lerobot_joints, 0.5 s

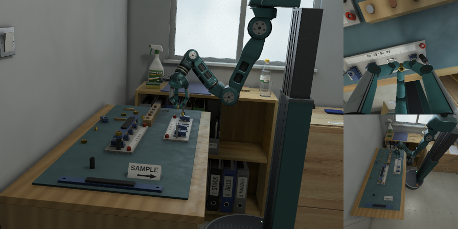R joints 9 12 125 33 -109 144, 435 3 960, 0 -1 -100, -69 -73 1, 11, tips 0 -13 152, 12 7 153, -13 7 153. Torso joints 713. Base. Camera 302 1755 1409, 9 -96 -27, -99 -10 5
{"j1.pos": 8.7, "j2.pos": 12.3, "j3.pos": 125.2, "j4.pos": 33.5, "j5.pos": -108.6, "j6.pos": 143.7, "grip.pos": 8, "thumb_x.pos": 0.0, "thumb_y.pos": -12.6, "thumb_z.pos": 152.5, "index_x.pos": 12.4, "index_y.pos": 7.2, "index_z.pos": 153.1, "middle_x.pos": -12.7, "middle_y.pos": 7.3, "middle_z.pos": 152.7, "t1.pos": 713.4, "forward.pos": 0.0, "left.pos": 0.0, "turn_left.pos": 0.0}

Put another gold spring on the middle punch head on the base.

{"j1.pos": -10.0, "j2.pos": 8.1, "j3.pos": 125.5, "j4.pos": 25.6, "j5.pos": -100.3, "j6.pos": 151.0, "grip.pos": 0, "thumb_x.pos": 0.0, "thumb_y.pos": -9.4, "thumb_z.pos": 151.5, "index_x.pos": 6.8, "index_y.pos": 3.4, "index_z.pos": 150.0, "middle_x.pos": -8.3, "middle_y.pos": 4.7, "middle_z.pos": 150.4, "t1.pos": 713.5, "forward.pos": -0.1, "left.pos": 0.0, "turn_left.pos": 0.0}
